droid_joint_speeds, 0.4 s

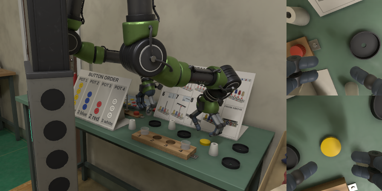R joints -1 -2 85 37 -90 77, 426 -156 49, 1 -4 -100, 20 -98 5, 49, tips 0 -33 130, 12 33 132, -12 32 131. L joints -7 -20 102 34 -80 93, 319 147 58, -2 11 -99, 2 -99 -11, 45, tips 0 32 129, 12 -31 130, -12 -30 130. Torso joints 845. Base. Camera -186 -779 429, 45 85 -27, 89 -46 3

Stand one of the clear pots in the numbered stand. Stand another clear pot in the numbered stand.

[0.00, 0.02, -0.02, 0.00, -0.01, -0.01, 0.61, 0.000, 0.000, 0.000, 0.000, 0.000, 0.000, 0.000, 0.000, 0.000, 0.87, 0.36, -0.32, -0.35, -0.75, -1.33, 0.64, 0.000, 0.000, 0.000, 0.000, 0.000, 0.000, 0.000, 0.000, 0.000, 0.000, 0.000, 0.000, 0.000]
